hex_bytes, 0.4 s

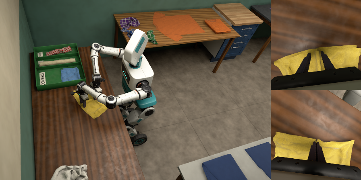R -184 1592 1268, -8 99 -6, 62 0 -78, 3. L -280 1592 1189, -1 100 0, -62 0 78, 45. Base. Camera 1606, 9 74 66, 99 -12 0

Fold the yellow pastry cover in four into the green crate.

800800800800800800F7B80A7FB7F47FF80A800B0D800800800
